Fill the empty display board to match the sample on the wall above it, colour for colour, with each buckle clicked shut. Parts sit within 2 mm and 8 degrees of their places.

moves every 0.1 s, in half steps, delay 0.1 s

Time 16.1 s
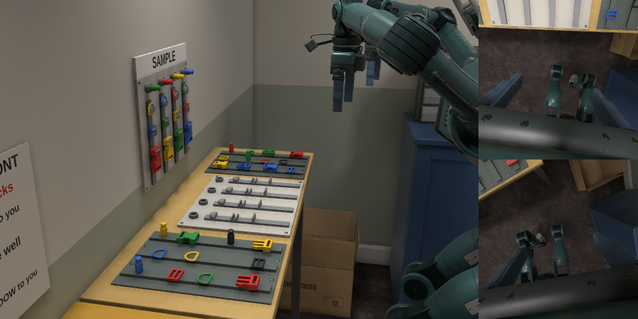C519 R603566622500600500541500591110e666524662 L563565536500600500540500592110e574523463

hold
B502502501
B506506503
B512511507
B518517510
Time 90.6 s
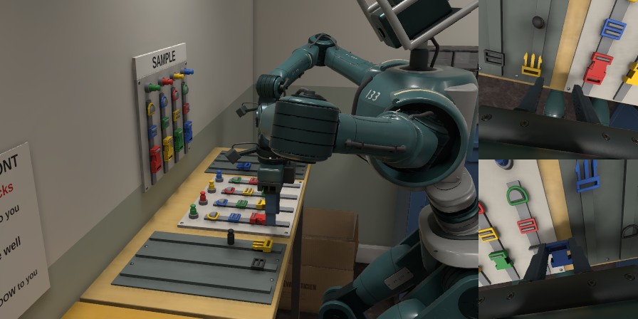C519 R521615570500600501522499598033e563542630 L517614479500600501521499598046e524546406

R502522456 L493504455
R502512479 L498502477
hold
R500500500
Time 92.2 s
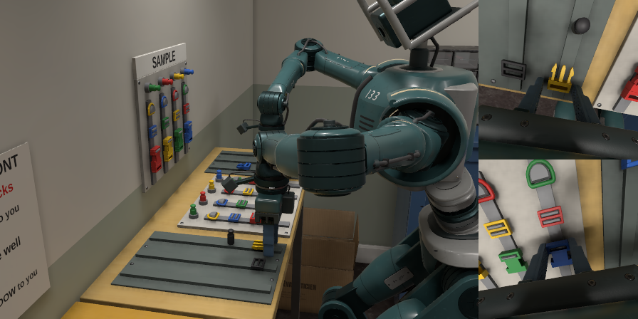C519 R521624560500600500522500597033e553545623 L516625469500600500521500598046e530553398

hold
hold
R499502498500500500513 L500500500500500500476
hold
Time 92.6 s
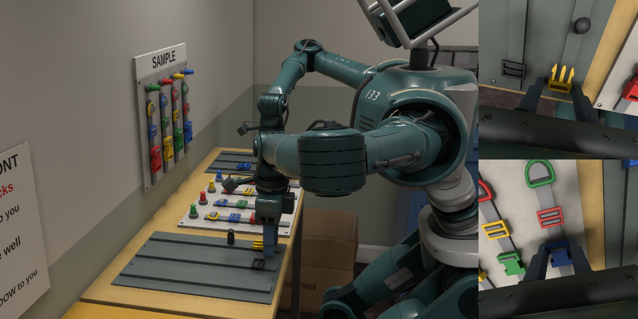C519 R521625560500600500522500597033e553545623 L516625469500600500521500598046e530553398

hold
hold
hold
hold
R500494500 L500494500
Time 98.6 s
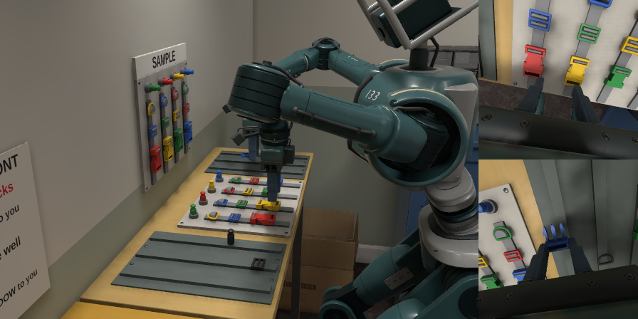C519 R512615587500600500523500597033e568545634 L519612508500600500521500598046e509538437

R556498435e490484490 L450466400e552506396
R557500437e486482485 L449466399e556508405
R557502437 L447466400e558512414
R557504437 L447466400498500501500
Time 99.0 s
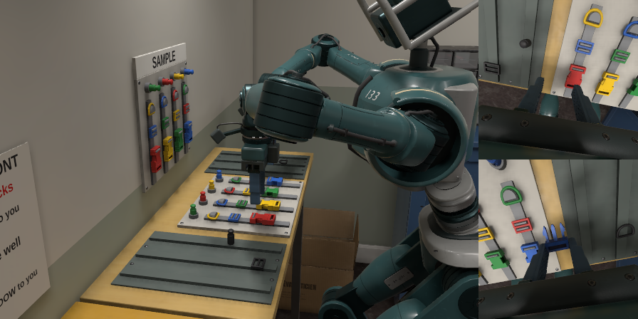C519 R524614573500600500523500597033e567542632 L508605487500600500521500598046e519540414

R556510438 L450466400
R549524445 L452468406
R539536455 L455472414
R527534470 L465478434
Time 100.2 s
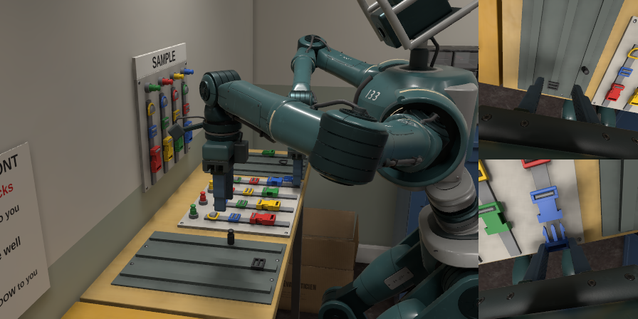C519 R539622555500600500523500597033e556543625 L493594457500600500521500598046e535547396

R499514498
R499514498
R500508500
R494504502
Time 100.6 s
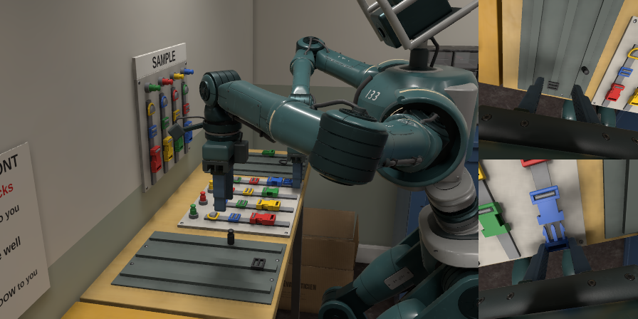C519 R539625555500600500523500597033e555544624 L493594457500600500521500598046e535547396

R485502504e500496500
R476500505e498494494
R472500506
R472500506
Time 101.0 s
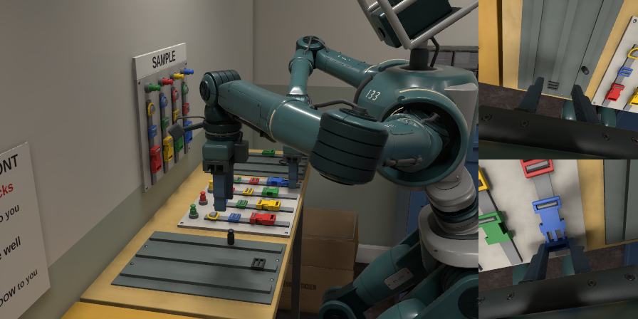C519 R535625556500600500523500597033e555543624 L493594457500600500521500598046e535547396

R472500506
R476500505
R476500505
R475500504
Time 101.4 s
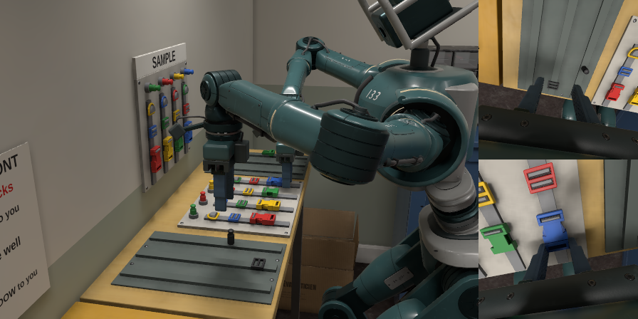C519 R532625557502600500522500598033e554544624 L493594457500600500521500598046e535547396

hold
R487500502
R496500501
R503500498
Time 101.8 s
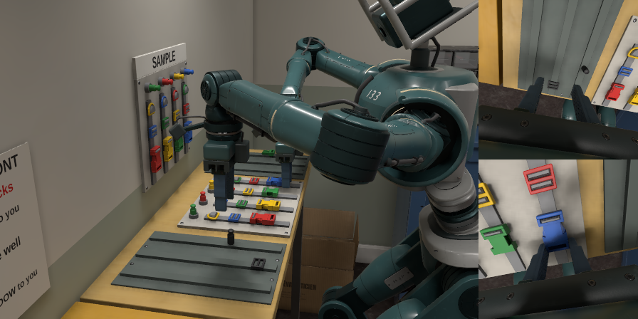C519 R532625557502600500522500597033e554544624 L493594457500600500521500598046e535547396

R508500497
R508500497
hold
hold
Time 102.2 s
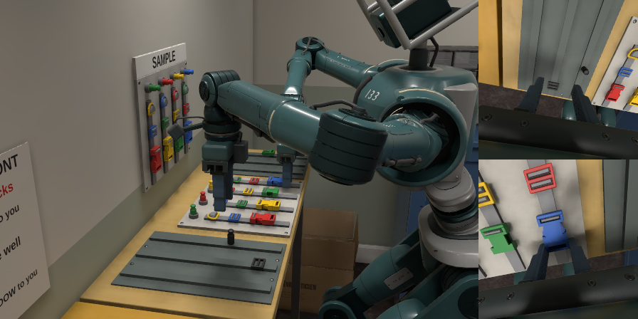C519 R532625557499600500523500597033e554544624 L493594457500600500521500598046e534547396

R503500498
R502500499499500498513
hold
R500500500
hold
R500496500
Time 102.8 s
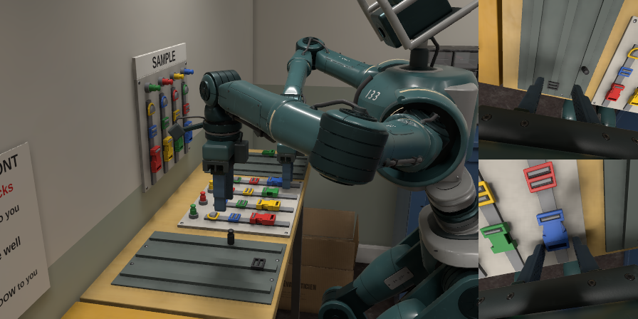C519 R532625557500600500523500597046e555544624 L493594457500600500521500598046e535547396

R500474500
R500452503
R498450524
R497464550
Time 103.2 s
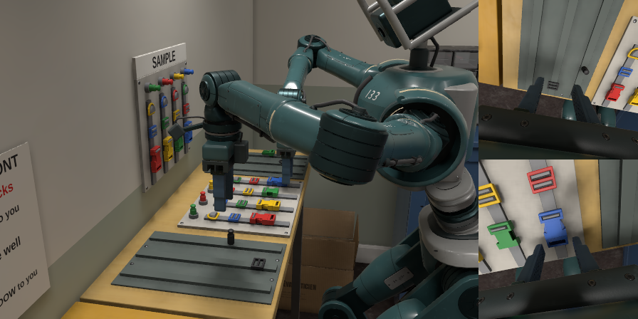C519 R532620557500600500523500597046e556542625 L493594457500600500521500598046e535547396

R495480579e570502550
R493492600e584512555
R492496612
R493500613
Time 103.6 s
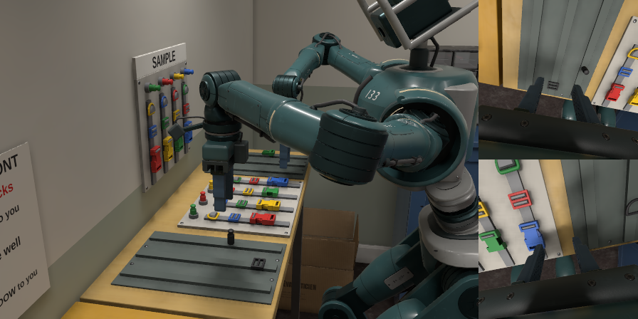C519 R531614572500600499523501597046e570542634 L493594457500600500521500598046e535547396

R493500613
R492500612
R490500613
R492502612e555522513
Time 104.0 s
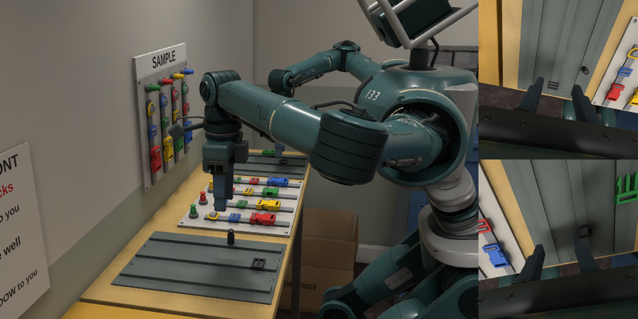C519 R530614596500600499523501597046e588549643 L493594457500600500521500598046e535547396

R492502606e547516509
R492502596e538512507
R493504573
R496504548
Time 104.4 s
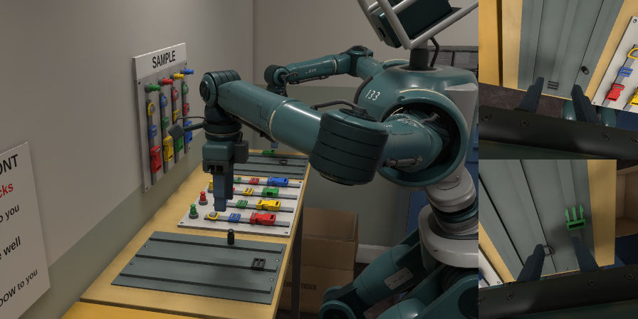C519 R529615618500600499523501597046e599554645 L493594457500600500521500598046e535547396

R498502524
R499500508
hold
hold
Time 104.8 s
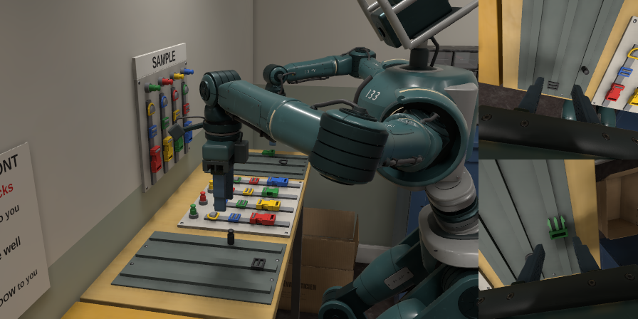C519 R528615625500600500523500597046e600555645 L493594457500600500521500598046e535547396

hold
hold
R501522502
R500544503
R500548503
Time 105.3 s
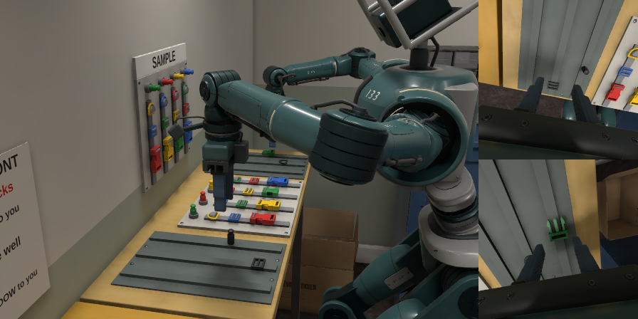C519 R528618625500600500523500597046e600555645 L493594457500600500521500598046e535547396

R501538502
R500524500
R500514500
hold
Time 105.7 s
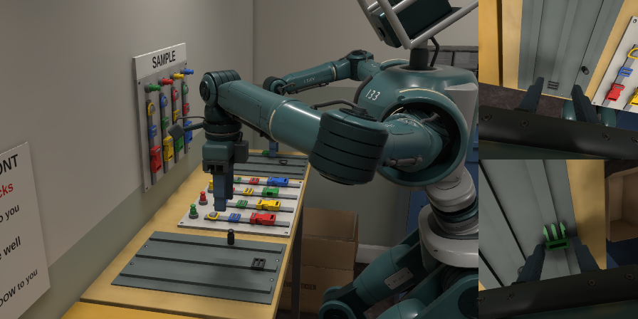C519 R528625625500600500523500597046e599557646 L493594457500600500521500598046e535547396

hold
R500500500500500500476
hold
hold
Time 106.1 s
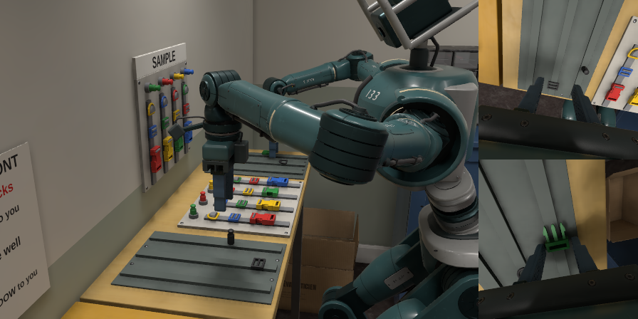C519 R528625625500600500523500597039e599557646 L493594457500600500521500598046e535547396

hold
R500496500
R500472500
R501450494
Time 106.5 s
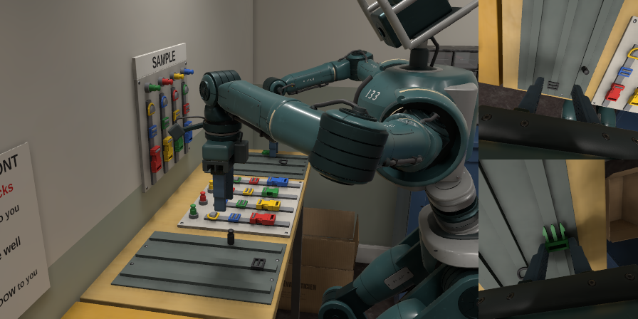C519 R528625625500600500523500597033e599557646 L493594457500600500521500598046e535547396

R502448476
R504460452
R507476422e476480495
R509490398e465476494
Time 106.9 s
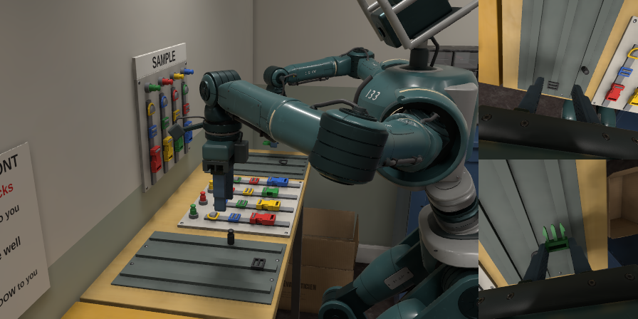C519 R529615618500600500523500597033e599555645 L493594457500600500521500598046e535547396

R510498387e448472487
R510500387e440472483
R510500384e430470477
R510500387e422472469
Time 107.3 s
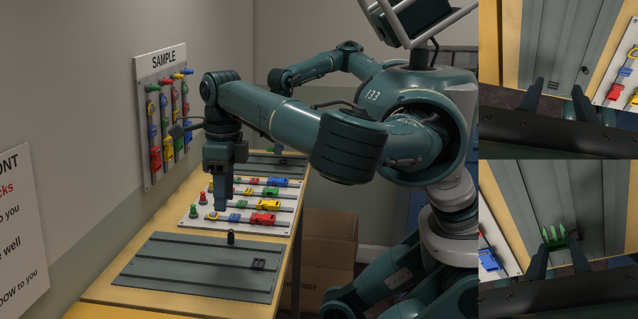C519 R530614595500600501523499597033e589549643 L493594457500600500521500598046e534547396

R508500388e418466461
R510502387e413468451
R509500386
R509500386
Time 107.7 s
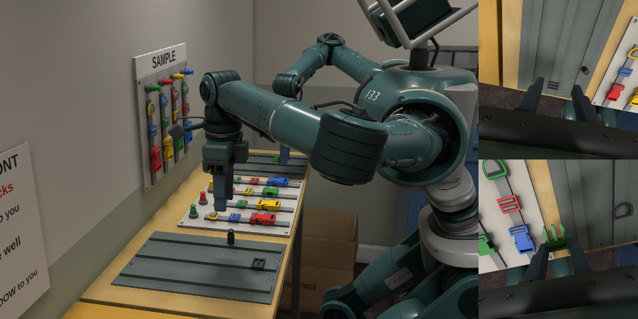C519 R532615571500600501523499597033e572542635 L493594457500600500521500598046e534547396

R507500387
R507504390
R507520400e423490411
R505534414
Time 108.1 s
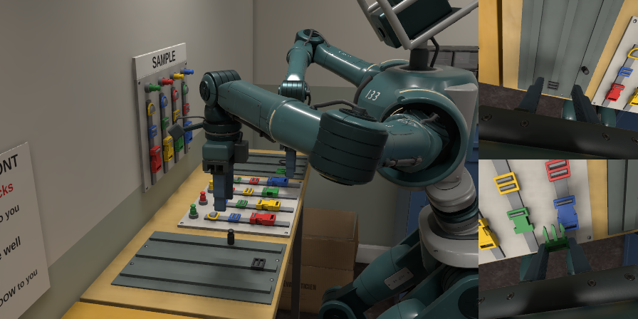C519 R534615548500600500523500597033e553538620 L493594457500600500521500598046e534547396

R504538439
R502530463
R500518483
hold
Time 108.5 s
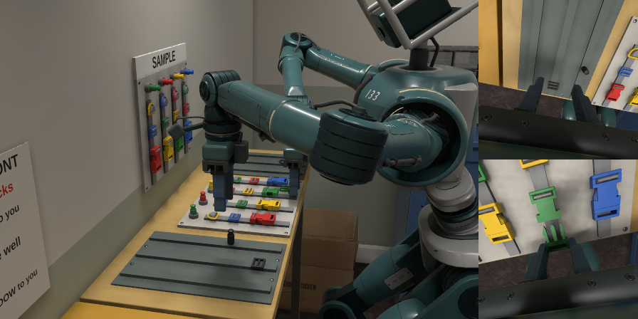C519 R535622536500600500523500597033e542539606 L493594457500600500521500598046e534547396

hold
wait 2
R500508500
R498514501
R498514501
